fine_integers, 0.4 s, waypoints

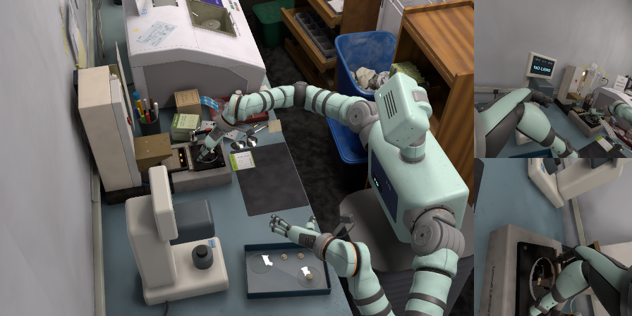R 565 -364 84, 24 -31 -92, 81 58 2, 54, tips 12 -6 105, 13 85 105, 6 36 61. L 416 126 301, -7 -90 -44, -99 13 -10, 81, tips 13 10 103, 18 -89 104, 3 -89 105. Camera 686 897 1387, -12 -68 -73, -98 20 -3
56539,-36445,8427,12659,24577,-2343,5372,1218,-578,10466,1338,8465,10520,568,3644,6101,41592,12602,30051,13777,-16838,9799,8060,1266,1024,10334,1784,-8896,10429,342,-8945,10527

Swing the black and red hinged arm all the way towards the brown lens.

56764,-37071,12904,12577,24569,-1842,6020,1239,-1079,10366,1286,8937,10406,568,3651,6129,41582,12617,30051,13772,-16843,9809,8060,1265,1024,10334,1784,-8896,10429,342,-8945,10527
